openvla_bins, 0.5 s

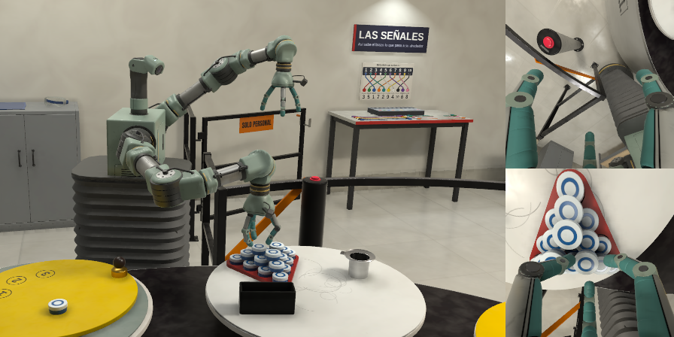R 15 217 1716, -4 96 26, -98 -9 18, 49, tips 0 -33 146, 28 16 146, -28 16 146. L 111 -230 2186, -4 96 26, 2 26 -97, 142, tips 0 82 147, 71 -41 147, -71 -41 147. Base. Camera 837, 4 -97 -26

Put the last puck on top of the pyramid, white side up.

54 127 79 128 128 128 94 128 127 128 129 129 127 127 129 128 128 128 128 128 128 128 255 128 128 128 128 128 128 128 128 128 128 128 128
